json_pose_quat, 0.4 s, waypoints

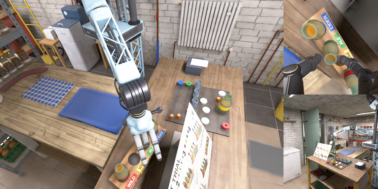R 523 754 139, 0 0 -100, 50 87 0, 48, tips 0 -37 176, 30 124 157, 0 35 178, -30 124 157. Base. Camera 742 1009 776, -47 -48 -74, -65 76 -8
{"arm": {"position": [0.523, 0.754, 0.139], "rotation": [0.000, -0.257, -0.966, 0.000], "gripper": 0.048, "thumb": [0.000, -0.037, 0.176], "index": [0.030, 0.124, 0.157], "middle": [0.000, 0.035, 0.178], "ring": [-0.030, 0.124, 0.157]}, "base": [0.000, 0.000, 0.000]}

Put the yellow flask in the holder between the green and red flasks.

{"arm": {"position": [0.478, 0.733, 0.184], "rotation": [-0.009, -0.201, -0.980, 0.004], "gripper": 0.050, "thumb": [0.000, -0.038, 0.176], "index": [0.030, 0.125, 0.157], "middle": [0.000, 0.036, 0.178], "ring": [-0.030, 0.124, 0.158]}}
